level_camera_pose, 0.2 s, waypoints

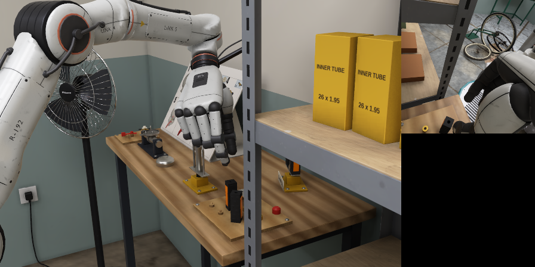R 45 333 927, 25 96 -8, -31 0 -95, 24, tips 21 35 176, 22 98 178, 9 62 106, -14 57 94, -31 56 85. Camera 506, -1 30 95, 100 4 0
R511583482525596492469500405024t500500500i500500500m500500500r500500500l500500500

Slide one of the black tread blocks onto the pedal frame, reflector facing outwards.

R513589482524597492468500405024i499500500m500500499r500500499
